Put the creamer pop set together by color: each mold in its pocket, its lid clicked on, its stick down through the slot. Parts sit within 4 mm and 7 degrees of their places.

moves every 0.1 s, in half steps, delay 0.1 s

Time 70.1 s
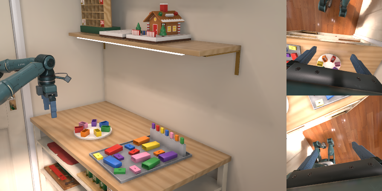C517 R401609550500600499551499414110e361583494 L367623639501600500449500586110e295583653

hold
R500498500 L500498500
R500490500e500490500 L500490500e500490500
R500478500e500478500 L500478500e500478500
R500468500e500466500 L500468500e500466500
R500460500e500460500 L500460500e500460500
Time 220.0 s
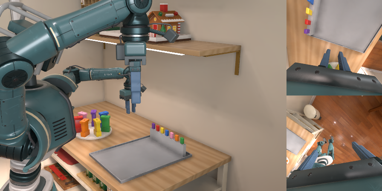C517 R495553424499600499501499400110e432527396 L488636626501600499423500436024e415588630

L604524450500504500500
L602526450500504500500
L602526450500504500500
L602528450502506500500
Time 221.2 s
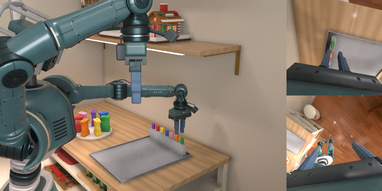C517 R495553424499600499501499400110e432527396 L547654597500600500417500444024e472599598

hold
hold
hold
L500510500
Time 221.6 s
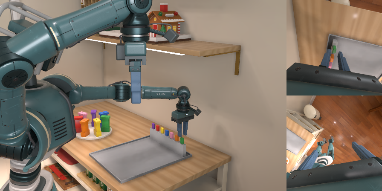C517 R495553424499600499501499400110e432527396 L548655597501600500417501444024e472599597

L500520500502500498500
L498534500
L498538500
L500534500
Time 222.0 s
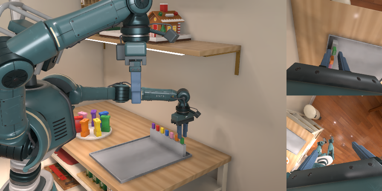C517 R495553424499600500501500400110e432527396 L548659597502600501417502444024e472601597

L500522500
L500512500
hold
hold
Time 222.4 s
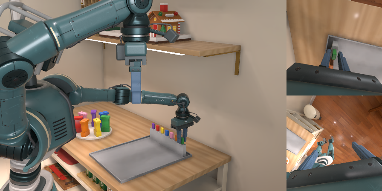C517 R495553424499600500501500400110e432527396 L548664597502600501417502444024e472603596

hold
L500498500500498500476
hold
L500500500500500500500
L500500500
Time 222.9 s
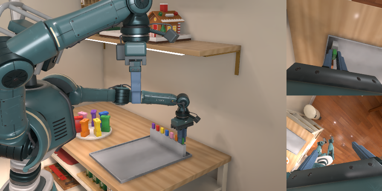C517 R495553424499600500501500400110e432527396 L548664597502600501418502443012e472603596

hold
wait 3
L500488500
L500464500
L502428500
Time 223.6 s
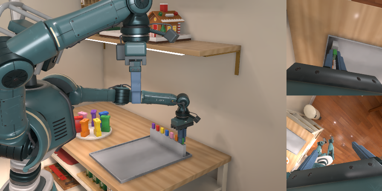C517 R495553424499600499501499400110e432527396 L548662597502600501418502443011e472602597

L502392500
L479394516500494500500
L439426543500486500500
L405462567498480502500
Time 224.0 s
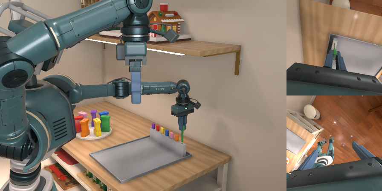C517 R495553423499600500501500400110e432527396 L545643599502600501419503441011e467594605

L392478577498478502500
L390486577498476502500
L390488577498476502500
L390490577500476502500
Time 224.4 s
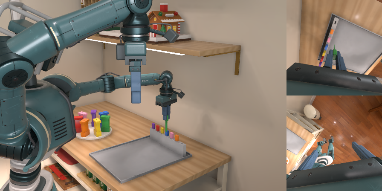C517 R495553424499600500501500400110e432527396 L523638615502600500430502429011e445593621

L390492577500476500500
L390494577500478500500
L392494577498478500500
L392494577498478502500
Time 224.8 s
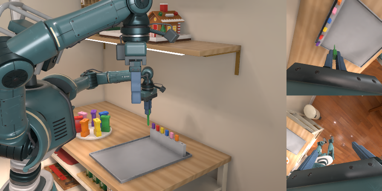C517 R495553424499600500501500400110e432527396 L500637631502600501443502418011e421589629

L390494577500476502500
L392496577500476502500
L391496575500478500500e409484495
L391498575500478500500
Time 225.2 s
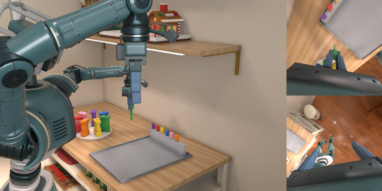C517 R495553424499600500501500400110e432527396 L477636647501600500457500409011e401585629

L391498575500478500500
L392500577500478502500
L395502572500478502500
L414506561500482500500
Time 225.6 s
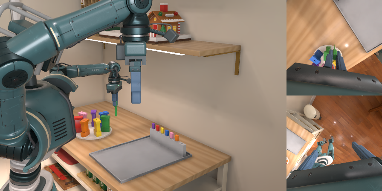C517 R495553424499600500501500400110e432527396 L457636660501600500471500404011e389582627

L439510541500488500500e471502490
L468508523502492500500
L487504509
L498500502500500502500
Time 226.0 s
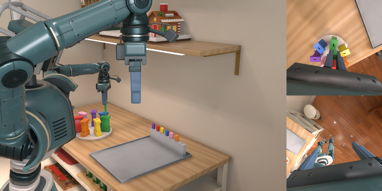C517 R495553424499600499501499400110e432527396 L443637670502600500481500402011e382581624

hold
L502500500
L500502500
L500506500
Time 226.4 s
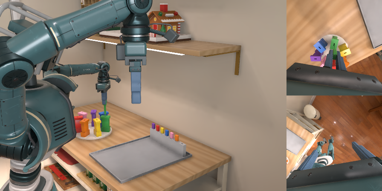C517 R495553424499600499501499400110e432527396 L443637670501600500481500402011e383581625

L500510500
L500512500
L500514500
L500514500
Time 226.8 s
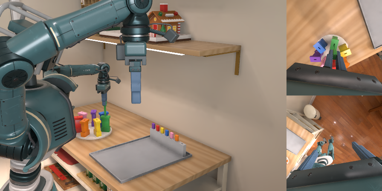C517 R495553424499600500501500400110e432527396 L443640670501600500481500402011e383582625

L500510500
L500506500
hold
hold
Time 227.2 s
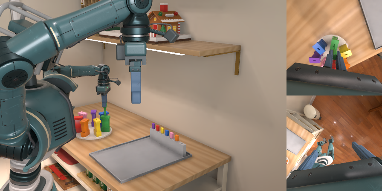C517 R495553424499600500501500400110e432527396 L443641670501600500481500402011e383582625

hold
L500514500
L500530500
L500550500
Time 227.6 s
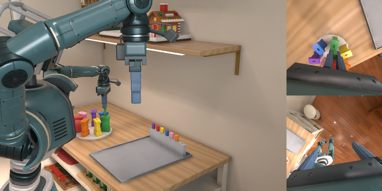C517 R495553424499600500501500400110e432527396 L443644670501600500481500402011e383582625

L500558502
L500550502
L500534500
L500516498
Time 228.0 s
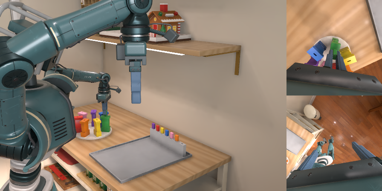C517 R495553424499600499501500400110e432527396 L443654670501600500481500402011e385582625

hold
hold
hold
L500502500498500500513
hold
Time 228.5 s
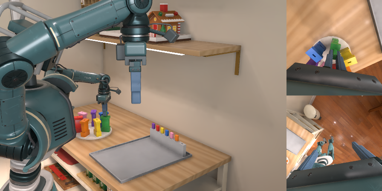C517 R495553424499600500501500400110e432527396 L443655670501600500481500402011e385582625

L500500500500500500500
hold
L500486500
L500466500
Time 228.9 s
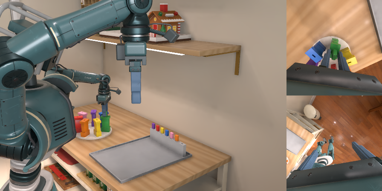C517 R495553424499600500501500400110e432527396 L443655670501600500481500402024e385582625

L510440497500504500500e496498498
L529418488500508500500e504504502
L560424475500516500500
L591454461500526500500
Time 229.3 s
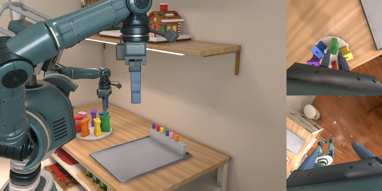C517 R495553424499600499501499400110e432526396 L447641668501600500477500403024e386582626

L611486453500532502500
L619502451498532500500
L617510451498532500500
L615514451500534500500
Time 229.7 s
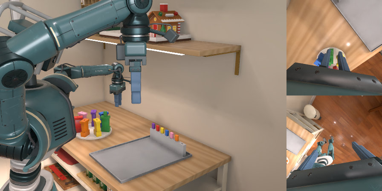C517 R495553424499600499501499400110e432527396 L470638659501600499456500410024e403585629

L615518451500534500500
L615522453500534498500
L613526453500534498500
L611532453502532498500
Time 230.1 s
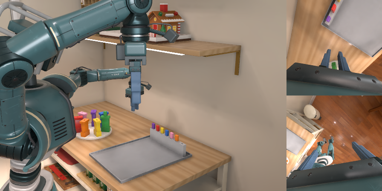C517 R495553424499600499501499400110e432527396 L494642649500600499435500424024e424590629

L607540454502532500500
L599548458500530500500
L576548468500522500500
L545544481500514498500
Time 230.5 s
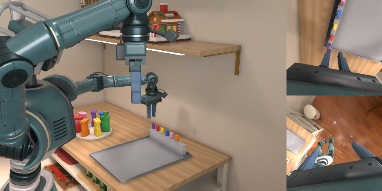C517 R495553424499600499501499400110e432527396 L515650640500600499420500440024e444596622

L519530492e517504491
L506514500
hold
hold
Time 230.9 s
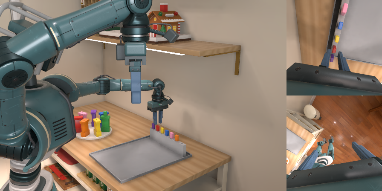C517 R495553424499600500501500400110e432527396 L519655638501600500417500444024e446597620

hold
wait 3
L498498500
hold
hold
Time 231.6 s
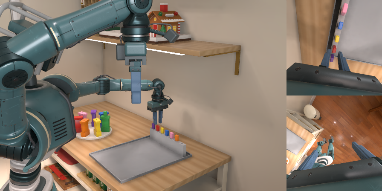C517 R495553424499600499501500400110e432527396 L519655638501600500417501444024e446597621

hold
L502510500502500500500
L502520500502500498500
L500532498
L498538500
